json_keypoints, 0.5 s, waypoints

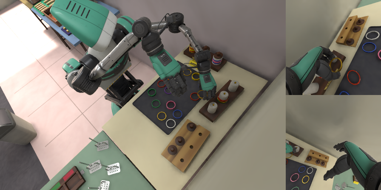R 586 -18 472, 0 0 -100, 99 -17 0, 96, tips 15 -12 123, 21 106 124, 4 106 125, -13 107 122, -28 104 102. L 627 190 123, 0 -2 -100, -82 58 -1, 54, tips 15 -11 124, 21 -80 126, 4 -80 125, -13 -75 122, -28 -90 109. Base. Camera 816 -288 985, -46 26 -85, 73 66 -20
{"right": {"points": [585.8, -17.5, 591.6, 529.0, -7.6, 471.4, 643.3, -27.5, 471.8], "thumb": [15.0, -12.0, 123.1], "index": [21.1, 105.6, 124.2], "middle": [4.0, 106.3, 125.3], "ring": [-12.5, 106.7, 121.6], "little": [-28.1, 104.4, 102.2]}, "left": {"points": [627.7, 192.0, 243.1, 596.9, 211.0, 122.8, 657.4, 168.1, 123.4], "thumb": [15.0, -10.8, 124.0], "index": [21.2, -80.1, 125.6], "middle": [4.2, -79.8, 125.4], "ring": [-12.8, -74.8, 121.5], "little": [-27.7, -90.2, 108.9]}, "base": [0.0, 0.0, 0.000]}

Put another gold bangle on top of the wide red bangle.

{"right": {"points": [585.7, -17.5, 591.6, 528.9, -7.6, 471.5, 643.1, -27.5, 471.7]}, "left": {"points": [717.3, 268.8, 256.0, 687.7, 286.7, 135.7, 747.7, 248.1, 136.4], "thumb": [15.5, -13.3, 124.0], "index": [21.2, -79.0, 125.5], "middle": [4.2, -79.4, 125.3], "ring": [-12.8, -75.0, 121.5], "little": [-27.6, -90.3, 109.0]}, "base": [-0.1, 0.2, 0.000]}
